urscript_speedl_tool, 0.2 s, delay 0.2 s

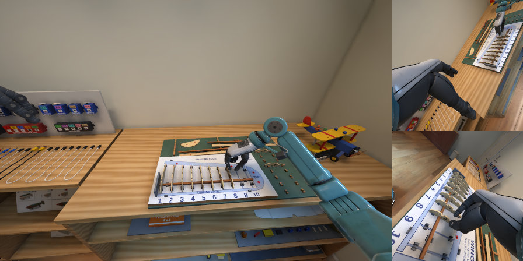R 152 409 376, -4 100 2, -100 -4 9, 4, tips 15 33 124, 16 61 125, 6 43 74. L -368 120 194, 0 100 0, -37 0 -93, 96, tips 15 12 123, 21 -106 124, 4 -106 125. Base. Head -19 32. Camera 488, 0 52 85, 100 0 0

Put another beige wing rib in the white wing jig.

speedl(in_tool([-0.147, -0.103, -0.007, 0.02, -0.02, 0.93]), a=5) # right
rq_move(244) # right
set_thumb([0.000, 0.000, 0.000]) # right
set_index([0.000, 0.000, 0.000]) # right
set_middle([0.000, 0.000, 0.000]) # right
speedl(in_tool([0.000, 0.000, 0.000, 0.00, 0.00, 0.00]), a=5) # left
rq_move(0) # left
set_thumb([0.000, 0.000, 0.000]) # left
set_index([0.000, 0.000, 0.000]) # left
set_middle([0.000, 0.000, 0.000]) # left
set_base([0.000, 0.000, 0.00])
set_head([0.00, 0.00])
